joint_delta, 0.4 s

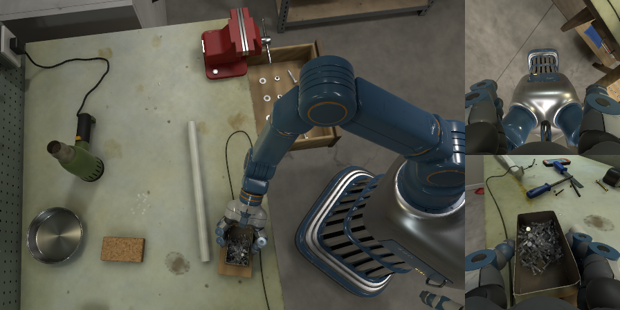R joints 59 36 4 116 92 46 -75, 432 -417 955, 81 31 -50, 33 -94 -5, 62, tips 0 -45 116, 16 36 118, -15 44 117. L joints -46 11 -4 112 -15 71 138, 310 -1 1225, 0 0 -100, 0 -100 0, 115, tips 0 72 116, 15 -71 117, -15 -71 117. Torso joints 251. Camera 463 -396 1944, -20 -17 -96, -61 79 -1

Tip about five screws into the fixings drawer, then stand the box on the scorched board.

R501501500500499502500505t500497500i500503500m500502500
